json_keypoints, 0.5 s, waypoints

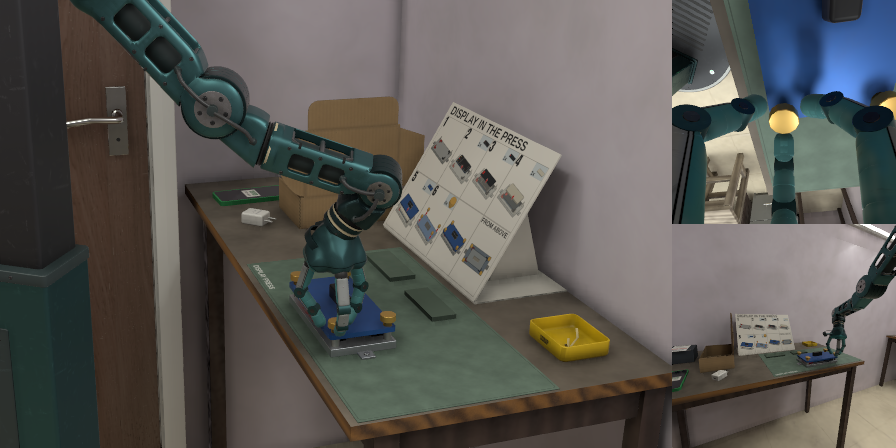R 214 -378 59, 0 -4 -100, -2 -100 4, 33, tips 0 -25 152, 21 12 153, -21 12 153. Base. Camera -1162 -755 731, 91 25 -34, 27 -96 2
{"arm": {"points": [213.5, -374.2, 178.6, 214.6, -352.0, 57.8, 213.5, -404.9, 59.6], "thumb": [0.0, -24.9, 152.2], "index": [21.4, 12.4, 152.5], "middle": [-21.3, 12.3, 152.5]}, "base": [0.0, 0.0, 0.000]}

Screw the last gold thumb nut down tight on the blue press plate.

{"arm": {"points": [209.5, -376.0, 178.3, 188.4, -368.5, 57.4, 238.6, -387.9, 59.4], "thumb": [0.0, -24.5, 152.4], "index": [21.8, 12.5, 152.6], "middle": [-21.1, 12.0, 152.7]}, "base": [-0.9, 0.0, 0.000]}
